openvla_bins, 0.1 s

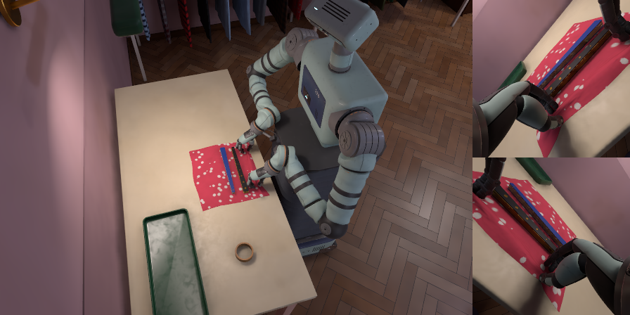R 39 -32 1406, 0 59 81, -97 20 -14, 13, tips 12 25 105, 18 51 105, 4 50 105. L 80 107 1306, 0 59 81, 97 -19 14, 13, tips 13 -25 104, 18 -52 106, 4 -51 105. Base. Camera 1133, 0 -59 -81

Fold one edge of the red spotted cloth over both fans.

128 128 128 128 128 128 9 128 129 128 128 127 128 128 127 128 128 128 128 128 128 128 14 128 127 128 128 129 128 128 129 128 128 128 128
